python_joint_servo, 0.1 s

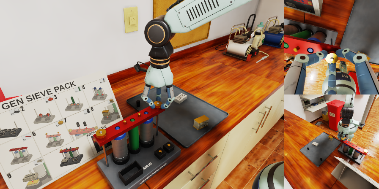R joints -21 15 101 -3 58 133, 437 162 194, 1 -1 -100, -35 -94 0, 23, tips 0 -19 146, 18 9 146, -15 11 146. Torso joints 307. Base. Camera 98 545 570, 62 -56 -55, -68 -73 -2
arm.servo_j([-0.365, 0.261, 1.771, -0.049, 1.018, 2.314])
arm.gripper.move(0.023)
arm.move_thumb(0.000, -0.019, 0.146)
arm.move_index(0.018, 0.009, 0.146)
arm.move_middle(-0.015, 0.011, 0.146)
torso.move(0.307)
base.move(0.000, 0.000, 0.000)

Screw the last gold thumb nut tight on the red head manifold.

arm.servo_j([-0.365, 0.261, 1.770, -0.048, 1.020, 2.315])
arm.gripper.move(0.008)
arm.move_thumb(0.001, 0.001, 0.136)
arm.move_index(-0.010, -0.001, 0.131)
arm.move_middle(0.004, -0.009, 0.131)
